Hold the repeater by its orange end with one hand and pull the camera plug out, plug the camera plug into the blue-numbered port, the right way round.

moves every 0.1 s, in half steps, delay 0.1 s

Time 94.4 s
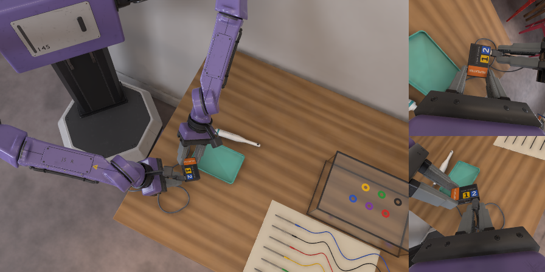C568 R497755320561578515521502402015e385691332 L504758335479583449409464478044e530659427

R502502504
R495498503498504499500
R489494501497504500500
R484494500497506500500
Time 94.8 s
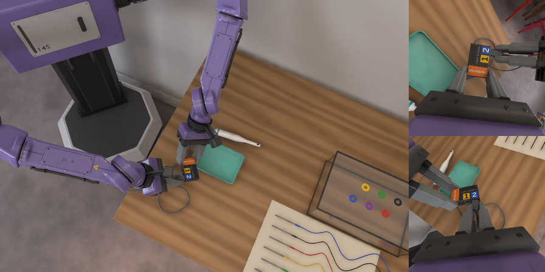C568 R497755320561578515521502402015e385691332 L504757335478583449409463480044e531660427

R487494500
R487496500499504502500
R491496498
hold
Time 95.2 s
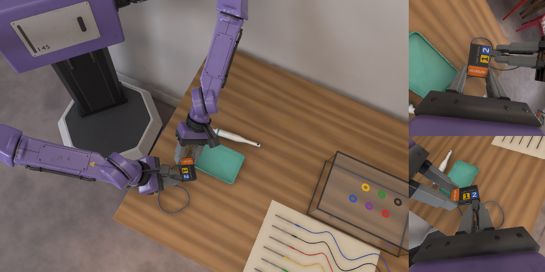C568 R495754320561578512518500402015e382688331 L502757334476582448409463483044e532661428

hold
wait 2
R498498499500498500500
R501500498500498500517
R503500500
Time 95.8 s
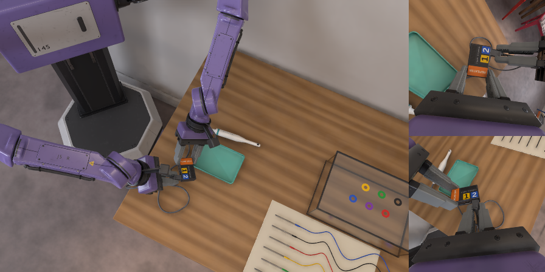C568 R495754320561578512518500402015e382688331 L502757334475582448409462484044e532662428

hold
hold
R497498500
R488484498
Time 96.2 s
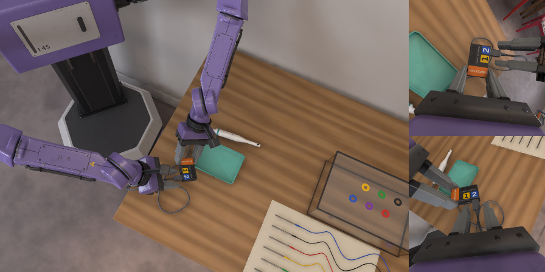C568 R495754320561578512519501402032e383688331 L502757334476582448409463483044e532661428

R477468497500500500509
R453450501 L504500495501496498500
R428442509500500500510 L508502491503490497500
R408446521e406440480 L516504480505478494500
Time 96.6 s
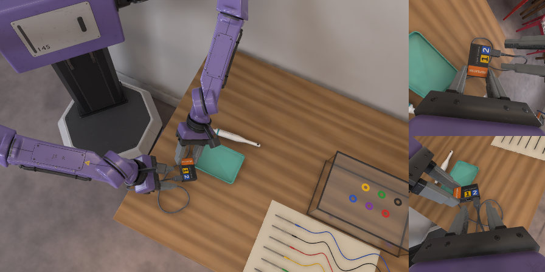C568 R492750319561578512518500402041e379685330 L503757334476582448409463482044e531661428

R397458532500500500508e399442485 L521506471508468491500
R394468538e398446492 L527508463510460488500
R402476539e406454498 L533508460510456485500
R426484530 L536508459510454485500
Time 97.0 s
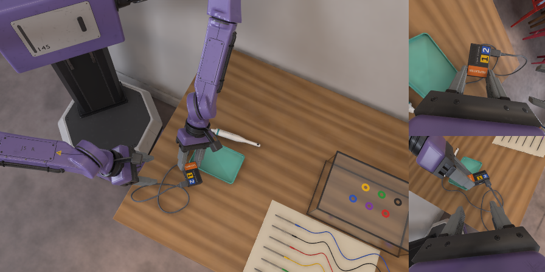C568 R477743324561578511518500402058e363676327 L506758330487585449411467467044e523653417

R452490521 L537506458510454485500
R477496509 L537506458511454486500
L536508459511454486500e404500425
R497500503502498501500 L536508459511454486500e415512431
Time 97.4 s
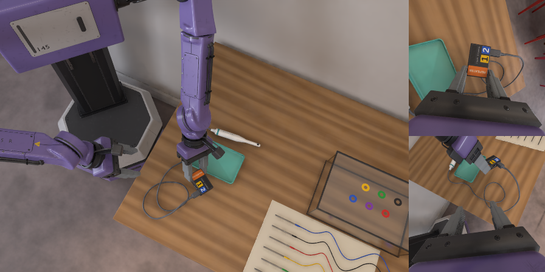C568 R467741327562578511518500402058e354672327 L511760324507588454420477444044e504646401

R499500502 L534508461510454485500
L532508461510454485500
L530510463511454486500
L530514463511454486500
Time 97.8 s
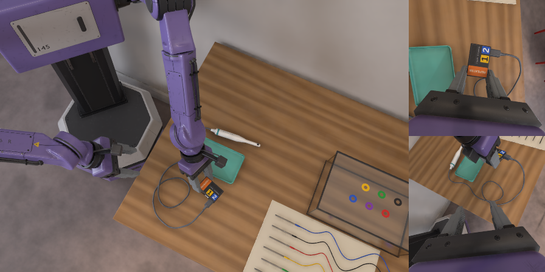C568 R467741328561578512519501402058e354672327 L517761317524590463436486424044e492648391

L530520463511456486500
L527534467510460488500
L521548474509466489500
L514558483505476494500
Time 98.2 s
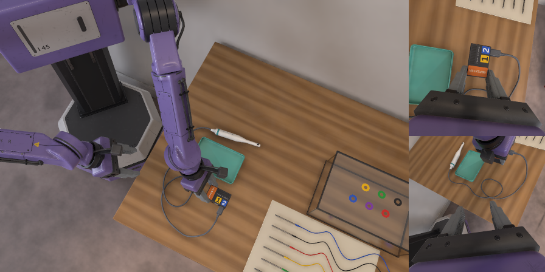C568 R467741328561578512519501402058e354672327 L522764311538589477456496410044e486658383

L508560491
L503550497500496497500
L502538501
L499522502
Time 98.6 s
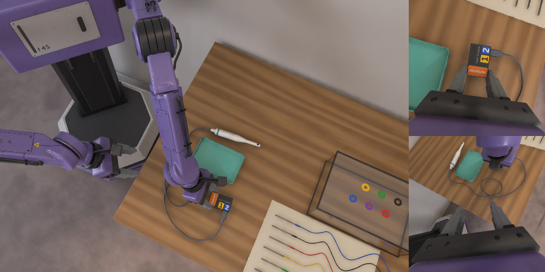C568 R467741328561578512519501402058e354672327 L524775309543589484466499406044e484669378

L500512500
hold
hold
hold
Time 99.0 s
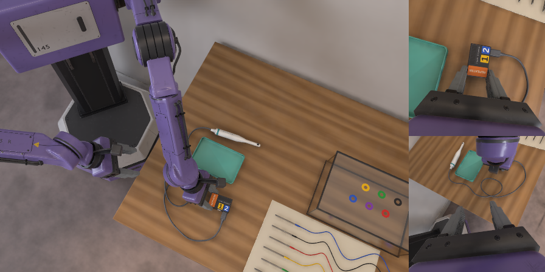C568 R467741328561578512519501402058e354672327 L524777309544588483465499406044e484671377

L500500500500500500524
hold
hold
hold
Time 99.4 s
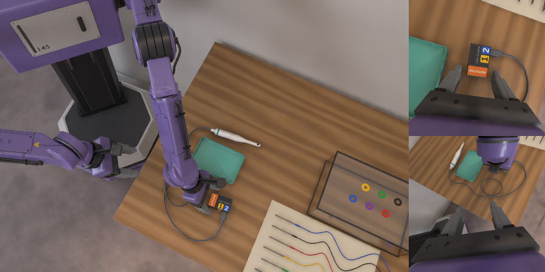C568 R467741328561578512519501402058e354672327 L524777309544588483465499406068e484671377

L499496502
L499480502
L499460502500500500505
L495430503
L489406504500500500506e490430525
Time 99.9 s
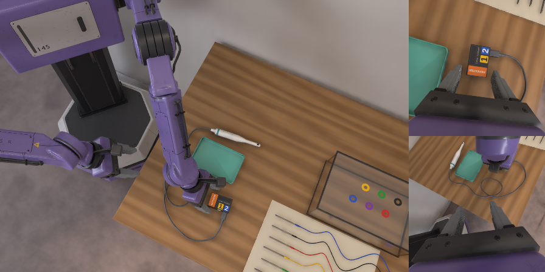C568 R467741328561578512519501402058e354672327 L523774309544588483465499406073e484669378

L481394508e483422530
L477400509e480428530
L478424508
L485452506
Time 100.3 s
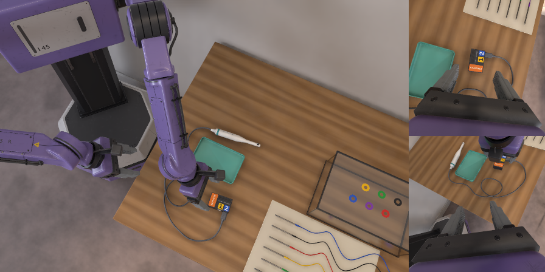C568 R467741328561578512519501402058e354672327 L521759310544588483465499406079e482657382

L493476502
hold
hold
hold
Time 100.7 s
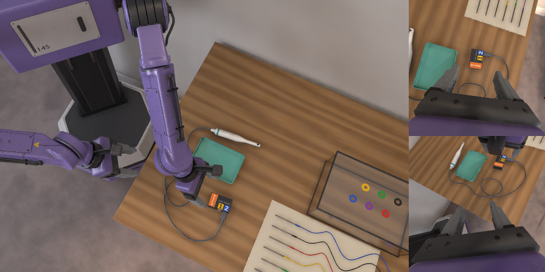C568 R467741328561578512519501402058e354672327 L519753311544588483465499406079e481653384

hold
hold
hold
hold
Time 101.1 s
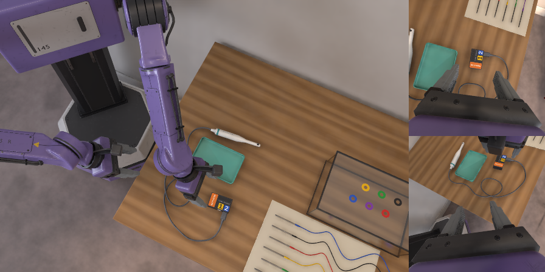C568 R467741328561578512519501402058e354672327 L519753311544588483465499406079e481653384

hold
hold
hold
hold
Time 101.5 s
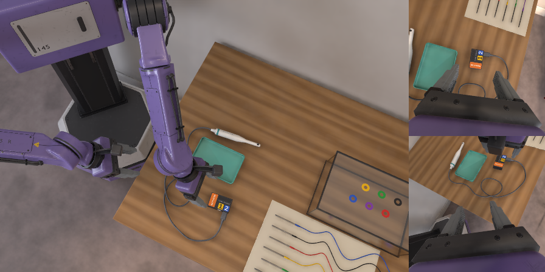C568 R467741328561578512519501402058e354672327 L519753311544588483465499406079e481653384

done
